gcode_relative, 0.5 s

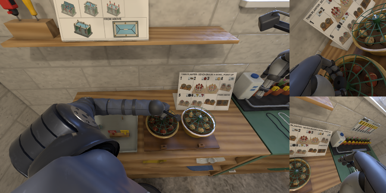R 553 -27 539, 0 0 -100, 100 0 0, 96, tips 15 -12 123, 21 106 124, 4 106 125, -13 107 122, -28 104 102. L 473 241 169, 0 1 -100, -98 -22 0, 25, tips 16 -26 124, 24 -67 125, 6 -66 125, -10 -41 57, -21 -41 52. Base. Head 43 47. Camera 108 55 775, 49 46 -74, 68 -73 0

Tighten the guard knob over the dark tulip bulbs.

T2 G91 G1 X-0.7 Y-0.6 Z-0.5 A0.1 B0.1 C-35.2 S9.6
T2 M100 (thumb) 0.5 -3.5 -1.0
T2 M100 (index) -0.1 1.0 -0.5
T2 M100 (middle) 0.0 1.0 -0.5
T2 M100 (ring) -0.9 -0.7 -0.4
